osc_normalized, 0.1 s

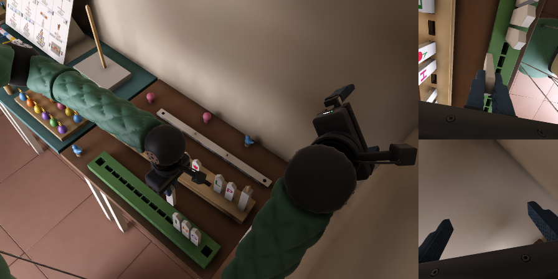R 705 -357 498, 95 -1 -32, -21 -77 -61, 110. L 510 -63 148, 0 0 -100, -100 0 0, 11. Camera 257 -351 919, 47 33 -82, 63 -78 5

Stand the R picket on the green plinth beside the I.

[0.000, 0.000, 0.000, 0.000, 0.000, 0.000, -1.00, -0.069, -0.036, -0.033, 0.000, 0.000, 0.000, 1.00]
